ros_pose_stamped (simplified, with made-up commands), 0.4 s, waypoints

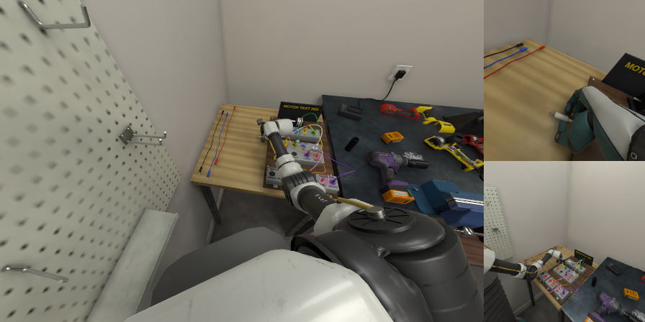R 624 -379 1, 16 29 -94, 88 -47 0, 10, tips 18 30 107, 18 65 107, 6 43 74, -10 40 66, -21 39 59. Base. Head -22 53. Camera 63 -32 666, 55 -22 -81, -37 -93 0
pose: {position: {x: 0.6243, y: -0.3791, z: 0.0012}, orientation: {x: -0.844, y: -0.509, z: -0.146, w: 0.086}}
gripper: {position: 0.0096}
thumb: {thumb_x: 0.0177, thumb_y: 0.0297, thumb_z: 0.1065}
index: {index_x: 0.0176, index_y: 0.0651, index_z: 0.1073}
middle: {middle_x: 0.0062, middle_y: 0.0434, middle_z: 0.0738}
ring: {ring_x: -0.0096, ring_y: 0.0401, ring_z: 0.0659}
little: {little_x: -0.0210, little_y: 0.0395, little_z: 0.0593}
base: {forward: 0.0000, left: 0.0000, turn_left: 0.000}
head: {pan: -0.382, tilt: 0.931}

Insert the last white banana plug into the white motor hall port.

pose: {position: {x: 0.6235, y: -0.3801, z: -0.0028}, orientation: {x: -0.844, y: -0.509, z: -0.145, w: 0.086}}
gripper: {position: 0.0058}
thumb: {thumb_x: 0.0177, thumb_y: 0.0337, thumb_z: 0.1065}
index: {index_x: 0.0186, index_y: 0.0611, index_z: 0.1083}
middle: {middle_x: 0.0062, middle_y: 0.0435, middle_z: 0.0741}
ring: {ring_x: -0.0097, ring_y: 0.0400, ring_z: 0.0654}
little: {little_x: -0.0208, little_y: 0.0395, little_z: 0.0594}
base: {forward: 0.0000, left: -0.0001, turn_left: 0.000}
